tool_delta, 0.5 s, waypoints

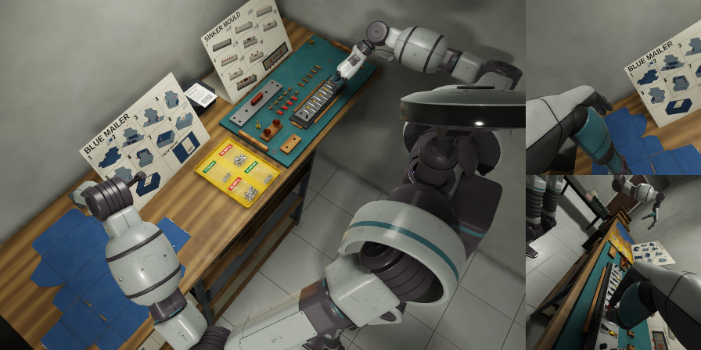R 338 1256 1235, -27 95 14, -69 -9 -71, 0, tips 21 45 153, 24 71 155, 9 55 79. L -409 1076 554, 0 100 0, 86 0 -52, 119, tips 21 13 152, 30 -130 154, 6 -130 154. Base. Camera 1342, 3 84 54, 100 -3 0

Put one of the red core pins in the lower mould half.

R516486511501501500500t501513496i502487496m500500500 L500499502500500500500 B500500500
